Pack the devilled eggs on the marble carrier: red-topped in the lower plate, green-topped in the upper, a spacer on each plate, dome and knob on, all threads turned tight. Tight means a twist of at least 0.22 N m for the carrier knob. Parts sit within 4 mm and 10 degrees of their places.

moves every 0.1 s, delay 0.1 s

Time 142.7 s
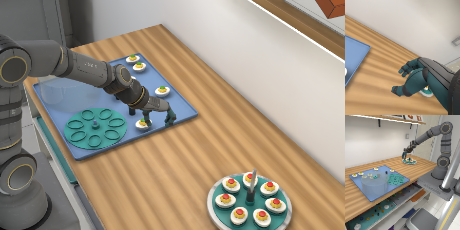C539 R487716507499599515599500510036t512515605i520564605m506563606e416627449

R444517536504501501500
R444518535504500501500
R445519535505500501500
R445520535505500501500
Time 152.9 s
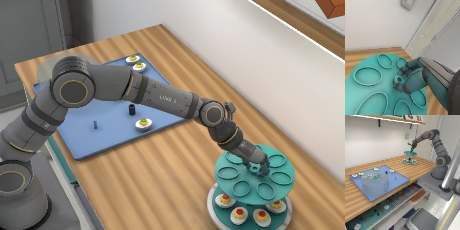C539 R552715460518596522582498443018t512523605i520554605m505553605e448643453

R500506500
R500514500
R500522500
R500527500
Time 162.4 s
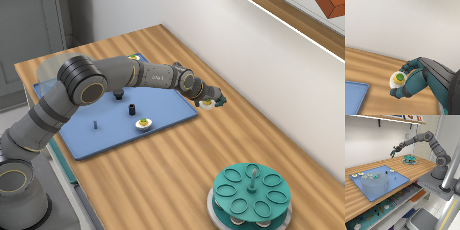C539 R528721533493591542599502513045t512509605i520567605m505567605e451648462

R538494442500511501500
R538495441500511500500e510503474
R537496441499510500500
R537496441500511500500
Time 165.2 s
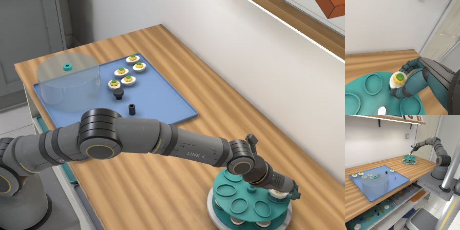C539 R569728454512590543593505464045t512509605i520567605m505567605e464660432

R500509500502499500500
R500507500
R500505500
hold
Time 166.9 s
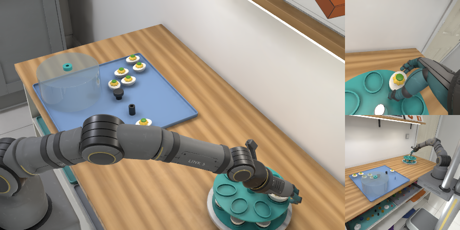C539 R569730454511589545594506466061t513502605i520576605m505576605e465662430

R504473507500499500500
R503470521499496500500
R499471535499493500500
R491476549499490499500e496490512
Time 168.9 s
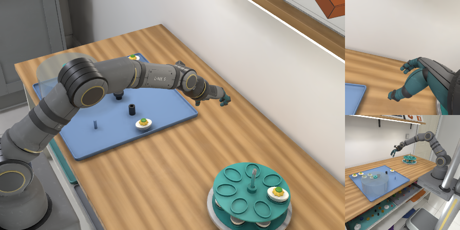C539 R527720536491590542599502516062t513502605i520576605m505576605e452648459

R462511555500490499500
R461511555500490499500
R461512555500490499500
R461513554500490499500
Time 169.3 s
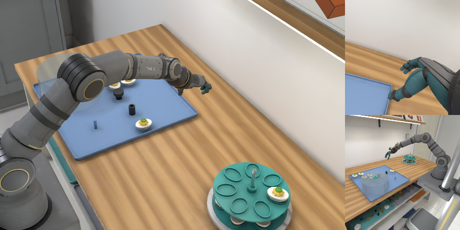C539 R513724555487590541596501527062t513502605i520576605m505576605e449651469

R462515554500490499500
R462517553500490499500
R462519552500490499500
R464520549501489499500
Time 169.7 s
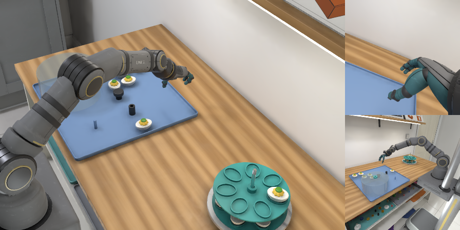C539 R500729573483591538592501538062t513502605i520576605m505576605e446658479

R467522545501490499500
R475523534501491500500
R483521524501493500500
R491515512
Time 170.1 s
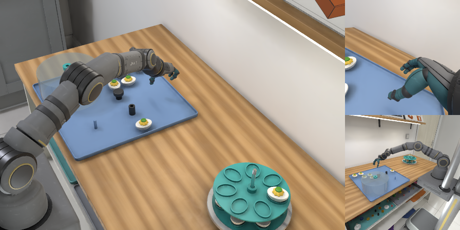C539 R489737588480591536587500549062t513502605i520576605m505576605e444669488

R496507505
hold
hold
hold
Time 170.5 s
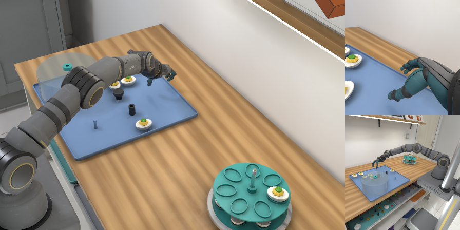C539 R488740590479591537586500551062t513502605i520576605m505576605e444674490

hold
hold
R501499498
hold
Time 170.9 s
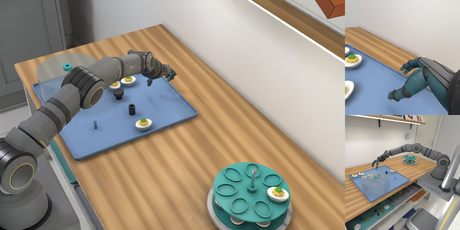C539 R488740590479591537586500551062t513502605i520576605m505576605e444674490

hold
hold
hold
B500503500
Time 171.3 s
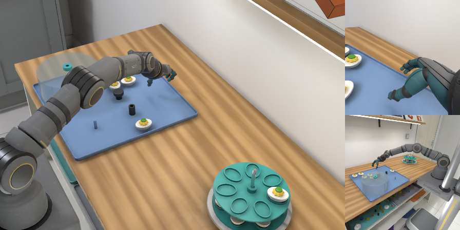C539 R488740590479591537586500551062t513502605i520576605m505576605e444674490

B500512500
B500525500
B500538500
B500549500
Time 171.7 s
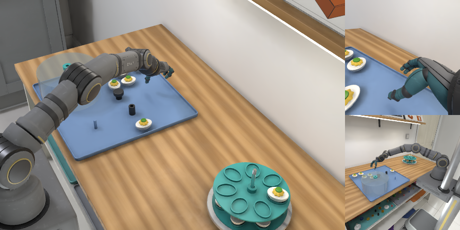C539 R484739596479590537586500551062t513502605i520576605m505576605e441674494

B500557500
B500560500
B500560500
B500556499
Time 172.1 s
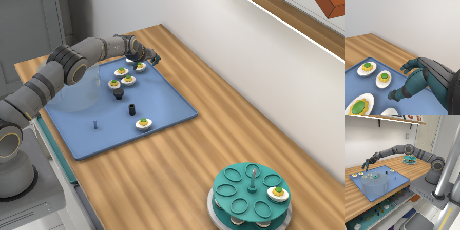C539 R472740618479591537586500551062t513502605i520576605m505576605e429674515

B500548499
R501499498500500500500 B500538500
B500525500
B500511500
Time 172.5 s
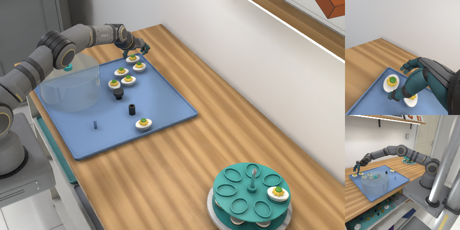C539 R462740634479591536586500551062t513502605i520576605m505576605e419674533

hold
hold
hold
hold
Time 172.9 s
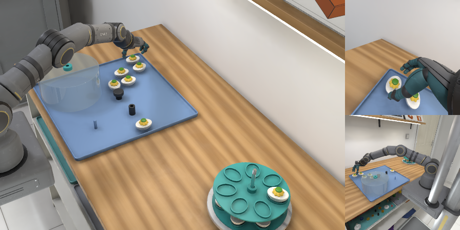C539 R462739635479591537586500551062t513502605i520576605m505576605e418673535

hold
hold
hold
R499504501
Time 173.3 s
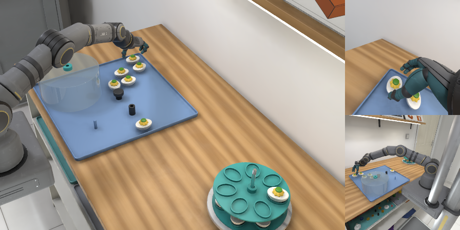C539 R461740635479591536586500551062t513502605i520576605m505576605e417674535

R499509502
R499514503
R500515501
R500515500
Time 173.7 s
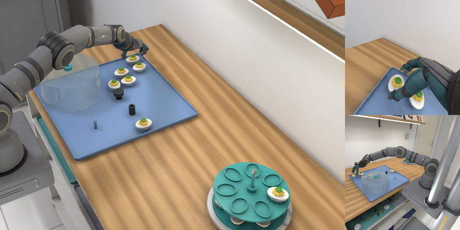C539 R461743636479591536586500551062t513502605i520576605m505576605e417676536

R500514499
hold
hold
hold
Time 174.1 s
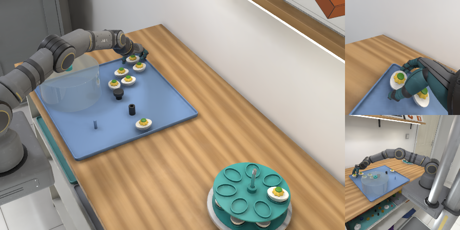C539 R461747636479591536586500551062t513502605i520576605m505576605e417679537

hold
Rt500504500i500495500m500495500
Rt500509500
Rt500504500i500495500m500495500
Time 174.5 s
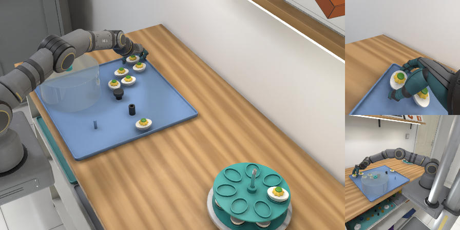C539 R461747636479591536586500551057t513504605i520574605m505574605e417679537

Rt500503500i500495500m500495500
Rt500503500
hold
Rt500500499i500499500
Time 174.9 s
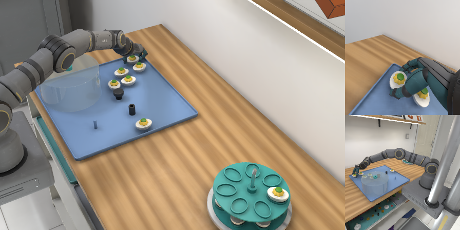C539 R461747636479591536586500551047t513509605i520569605m505568605e417679537

Rt500501500i500498500
R500497499t500502500m500498500
R500491499i500498500
R502481497500501500500i500498500
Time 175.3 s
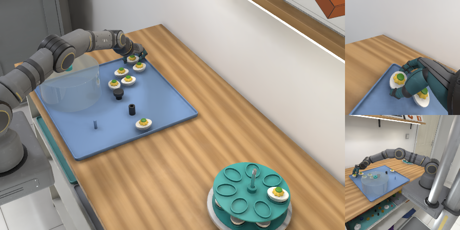C539 R461747636479591536586500551046t513509605i520568605m505567605e417679537

R504472492500503501500
R509467481500507501500t500503500i500498500
R516466465500511500500
R522468452500514500500m500499500
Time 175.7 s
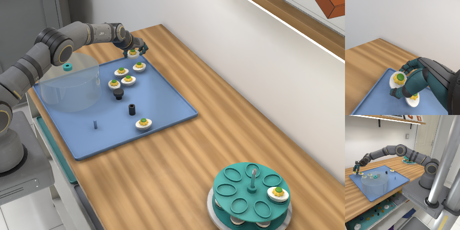C539 R463738633480590538589500546045t513509605i520567606m505567605e417672535

R527473443500515500500i500498500m500498500
R529477438500516500500
R530481437499515500500
R529484436499515501500t500503500
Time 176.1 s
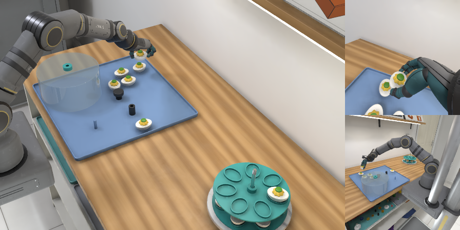C539 R472729614488590541595499530044t513509605i520566606m505566605e414655528

R530486436499515501500
R530488436499514500500
R530489437500514500500
R530490436500514500500
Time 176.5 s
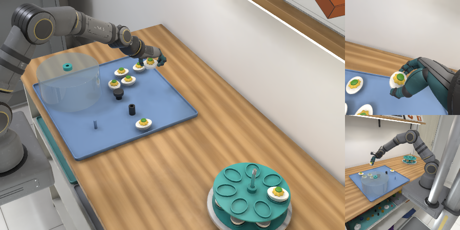C539 R482725593494591542599500514044t513509605i520566606m505566605e411646519

R530491436500514500500t500502500
R530492436499514500500
R530493436499513500500
R530493437499513500500
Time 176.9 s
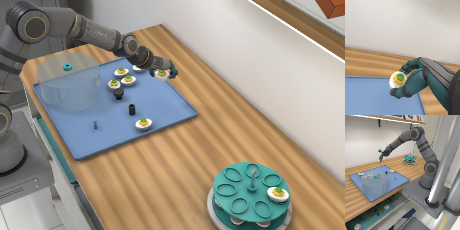C539 R492722572502590543600500497044t513509605i520566606m505566605e410640512

R530494436500513500500
R530495437500514501500t500501500
R530495436500514500500
R530496437500514500500
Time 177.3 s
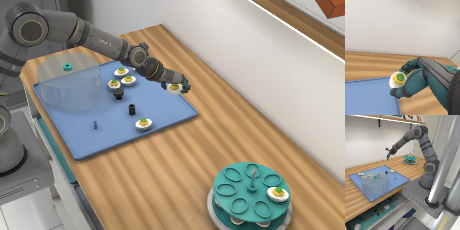C539 R503720550508590542598500481045t512509605i520566606m505566605e412638505

R530496437500513500500t500503500
R530497437500514500500t500504500e513502478
R531498436499514500500i500498500e514504479
R530499436499514500500e514506481
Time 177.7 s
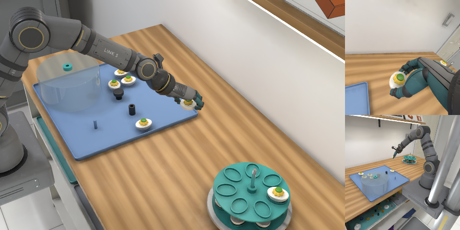C539 R513719529514590540594500466044t512509605i520566606m505566605e415638498

R530499436500514500500e515508483
R530500437500514500500t500502500
R530502436500514500500
R530503437500515500500
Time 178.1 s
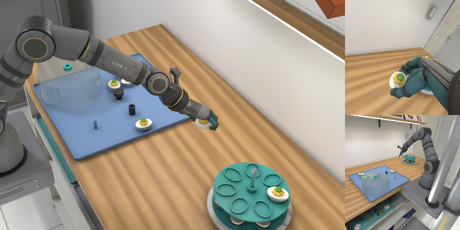C539 R524719507520591537587500451044t512510605i520566606m505566605e420640492

R530504437500516500500
R529506439499516499500i500499500
R528509442499516499500
R524512451500514499500
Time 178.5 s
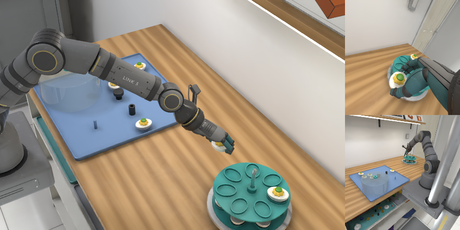C539 R534720486527591533577500436044t512509605i520566606m505566605e427646487

R518516462500512500500t500501500
R511515476500509500500
hold
Rt501503500
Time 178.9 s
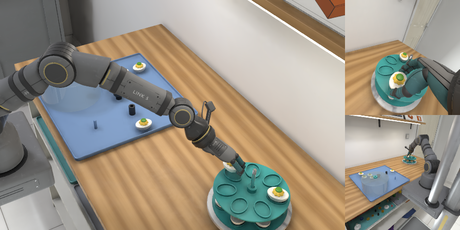C539 R540725473531591529568501426045t512509605i520566606m505566605e434653485

Rt501504500i500498500
hold
hold
hold
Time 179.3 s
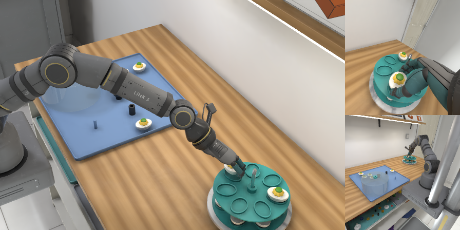C539 R540726473531591528567500426044t513510605i520566606m505566605e434654486

Rt500502500
hold
R500500501
hold
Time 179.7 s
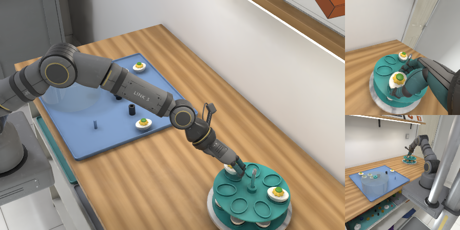C539 R540726473531591528567500426044t513509605i520566606m505566605e434654486

hold
hold
hold
hold
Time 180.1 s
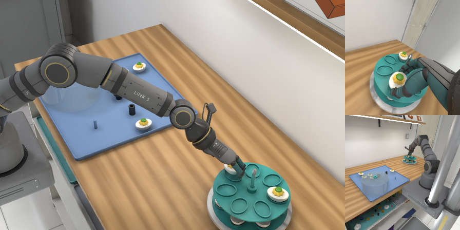C539 R540726473531591528567500426044t513509605i520566606m505566605e434654486

Ri500499500
hold
hold
hold
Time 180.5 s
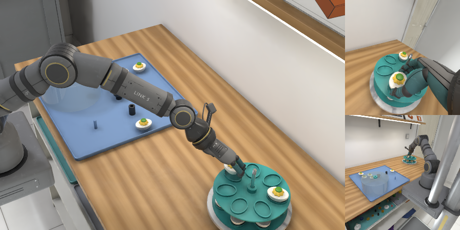C539 R540726473531591528567500426044t513509605i520566606m505566605e434654486

hold
R501503499501498498500
R502506498502496497500
R502508497502496496500
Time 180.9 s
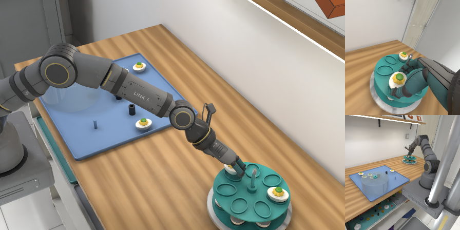C539 R540727473532590529568500427044t513509605i520566606m505566605e434654486

R501509497
R500508499
R500507500
hold
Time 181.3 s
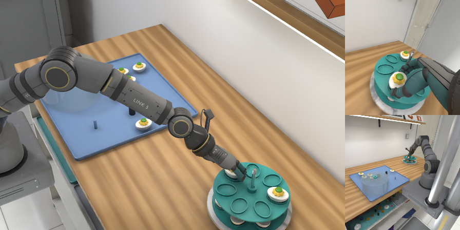C539 R541729473533589531570499428044t513509605i520566606m505566605e435655483

hold
hold
hold
R500500500t500501499i500500499m501500500
Rt500498500i500504500m500504501
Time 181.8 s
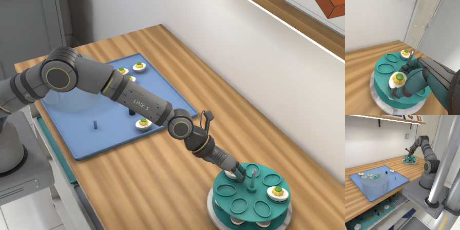C539 R541730473533589531570499428044t513509605i520566606m505566605e435656484

Rt500494500i500508500m500509500
Rt500494500i500509500m500509500
hold
R500499500
